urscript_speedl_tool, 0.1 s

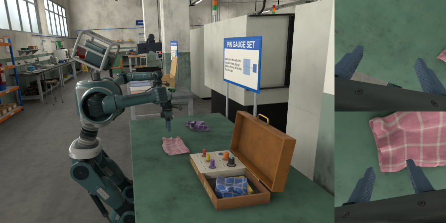R -19 547 1624, 0 100 0, 16 0 -99, 55. L -82 437 1863, 0 100 0, 35 0 -94, 88. Base. Camera 634, -1 26 97, 100 5 0

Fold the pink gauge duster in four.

speedl(in_tool([0.000, 0.000, 0.000, 0.00, 0.00, 0.00]), a=5) # right
rq_move(128) # right
speedl(in_tool([-0.003, 0.002, -0.003, 0.00, 0.00, 0.00]), a=5) # left
rq_move(51) # left
set_base([0.000, 0.000, 0.00])
